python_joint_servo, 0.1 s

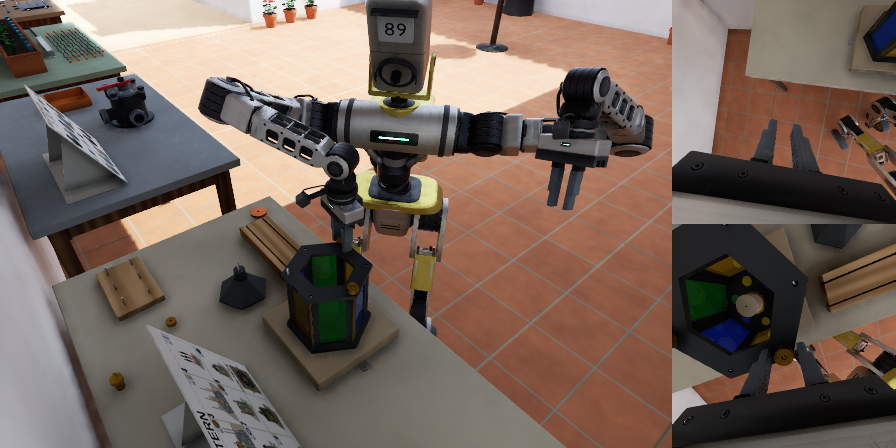R joints 122 29 -113 118 -67 73 128, 346 -82 220, -1 0 -100, -75 -66 1, 36. L joints 137 80 -93 121 -75 106 -3, 347 340 388, 39 0 -92, -65 -71 -27, 20. Torso joints 356. Base. Camera 1101 81 873, -77 -18 -62, -22 98 -1
right.servo_j([2.137, 0.511, -1.968, 2.067, -1.166, 1.272, 2.240])
right.gripper.move(0.036)
left.servo_j([2.384, 1.400, -1.615, 2.107, -1.316, 1.844, -0.047])
left.gripper.move(0.020)
torso.move(0.356)
base.move(0.000, 0.000, 0.000)

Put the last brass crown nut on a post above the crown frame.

right.servo_j([2.177, 0.545, -1.935, 2.046, -1.112, 1.332, 2.199])
right.gripper.move(0.043)
left.servo_j([2.384, 1.399, -1.615, 2.107, -1.316, 1.843, -0.046])
